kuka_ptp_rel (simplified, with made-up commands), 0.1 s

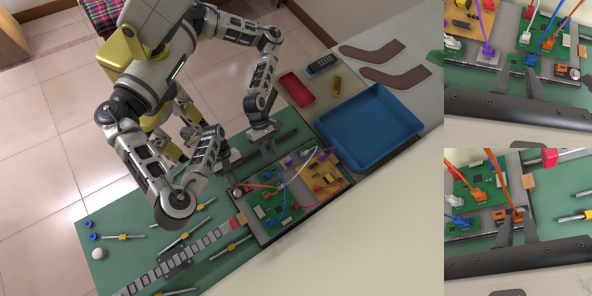R joints 97 31 -122 130 -136 100 139, 411 -191 858, 60 -41 -68, -56 -83 0, 18. L joints 74 26 -89 110 -145 62 61, 490 -37 881, 61 -41 -68, -56 -83 0, 28. Torso joints 353. Base. Camera 415 -370 1631, -12 34 -93, 91 42 3

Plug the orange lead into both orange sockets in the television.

R: PTP_REL {A1 -0.65, A2 -1.81, A3 0.64, A4 -2.43, A5 0.44, A6 -0.37, A7 -0.44}
R: GRIP(0.0)
L: PTP_REL {A1 0.69, A2 0.64, A3 -0.78, A4 -0.02, A5 0.36, A6 -0.89, A7 0.12}
SET_torso({t1 0.8})
